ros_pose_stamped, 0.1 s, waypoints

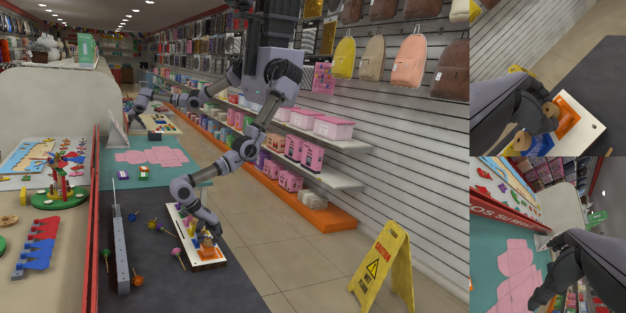R 541 -698 328, -35 -46 -82, 62 -77 16, 96, tips 15 -12 123, 26 105 124, 5 106 125, -16 106 122, -40 102 103. L 388 369 93, 1 0 -100, 98 -21 1, 33, tips 15 -23 124, 23 -71 125, 5 -71 125, -11 -40 66, -27 -38 59. Base. Camera 734 1361 745, -38 -88 -28, -92 37 8
right_pose: {position: {x: 0.5415, y: -0.6979, z: 0.3283}, orientation: {x: 0.906, y: 0.295, z: -0.250, w: 0.171}}
right_gripper: {position: 0.0960}
right_thumb: {thumb_x: 0.0150, thumb_y: -0.0120, thumb_z: 0.1231}
right_index: {index_x: 0.0259, index_y: 0.1054, index_z: 0.1244}
right_middle: {middle_x: 0.0050, middle_y: 0.1063, middle_z: 0.1253}
right_ring: {ring_x: -0.0161, ring_y: 0.1062, ring_z: 0.1217}
right_little: {little_x: -0.0397, little_y: 0.1020, little_z: 0.1032}
left_pose: {position: {x: 0.3879, y: 0.3688, z: 0.0934}, orientation: {x: 0.778, y: 0.628, z: 0.001, w: 0.003}}
left_gripper: {position: 0.0327}
left_thumb: {thumb_x: 0.0152, thumb_y: -0.0229, thumb_z: 0.1244}
left_index: {index_x: 0.0226, index_y: -0.0706, index_z: 0.1253}
left_middle: {middle_x: 0.0050, middle_y: -0.0707, middle_z: 0.1254}
left_ring: {ring_x: -0.0113, ring_y: -0.0404, ring_z: 0.0655}
left_little: {little_x: -0.0271, little_y: -0.0376, little_z: 0.0592}
base: {forward: 0.0000, left: 0.0000, turn_left: 0.000}

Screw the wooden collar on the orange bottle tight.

right_pose: {position: {x: 0.5415, y: -0.6980, z: 0.3292}, orientation: {x: 0.906, y: 0.301, z: -0.247, w: 0.168}}
left_pose: {position: {x: 0.3881, y: 0.3688, z: 0.0924}, orientation: {x: 0.806, y: 0.592, z: 0.001, w: 0.003}}
left_gripper: {position: 0.0257}
left_thumb: {thumb_x: 0.0152, thumb_y: -0.0268, thumb_z: 0.1244}
left_index: {index_x: 0.0226, index_y: -0.0662, index_z: 0.1253}
left_middle: {middle_x: 0.0050, middle_y: -0.0658, middle_z: 0.1254}
left_ring: {ring_x: -0.0116, ring_y: -0.0406, ring_z: 0.0648}
left_little: {little_x: -0.0271, little_y: -0.0376, little_z: 0.0593}
base: {forward: 0.0000, left: 0.0004, turn_left: 0.000}
